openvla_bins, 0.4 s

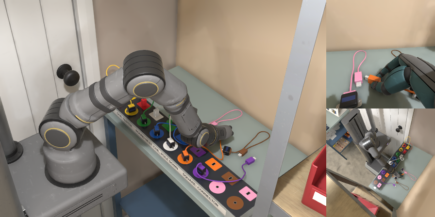R 178 79 1402, -7 15 99, 99 -7 9, 2, tips 13 29 104, 13 49 105, 5 37 56. Base. Camera 1838, 1 -76 -65

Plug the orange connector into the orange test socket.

152 98 119 115 128 136 0 128 128 128 128 128 128 128 128 128 128 128 128
